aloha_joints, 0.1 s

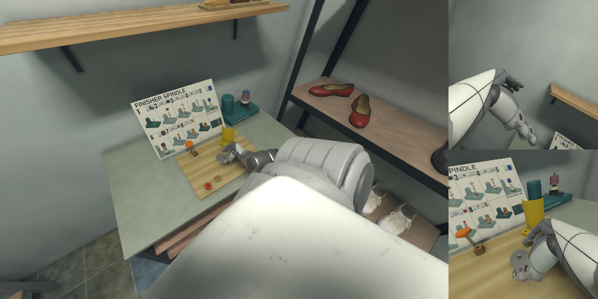R joints -31 13 29 120 -145 44 -132, 397 -444 38, 62 34 -71, 48 -88 0, 40, tips 12 12 134, 16 89 136, 7 47 80, -11 44 71. L joints 58 50 0 140 -128 96 -73, 505 108 561, 48 -77 -43, -88 -42 -22, 104, tips 9 10 133, 25 -112 135, 6 -113 135, -11 -113 131. Torso joints 820. Base. Head -53 50. Camera 100 -61 674, 38 -51 -77, -80 -60 0
[1.011, 0.873, 0.005, 2.450, -2.232, 1.674, -1.266, 1.00, 0.009, 0.010, 0.133, 0.025, -0.112, 0.135, 0.006, -0.113, 0.135, -0.011, -0.113, 0.131, -0.534, 0.220, 0.503, 2.100, -2.530, 0.760, -2.299, 0.38, 0.012, 0.012, 0.134, 0.016, 0.089, 0.136, 0.007, 0.047, 0.080, -0.011, 0.044, 0.071, 0.820, 0.000, 0.000, 0.000, -0.921, 0.880]

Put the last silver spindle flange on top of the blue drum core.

[1.011, 0.873, 0.005, 2.450, -2.232, 1.674, -1.267, 1.00, 0.009, 0.010, 0.133, 0.025, -0.112, 0.135, 0.006, -0.113, 0.135, -0.011, -0.113, 0.131, -0.519, 0.203, 0.491, 2.073, -2.544, 0.742, -2.315, 0.38, 0.012, 0.012, 0.134, 0.016, 0.090, 0.136, 0.007, 0.047, 0.080, -0.011, 0.044, 0.071, 0.820, 0.000, 0.000, 0.000, -0.921, 0.880]
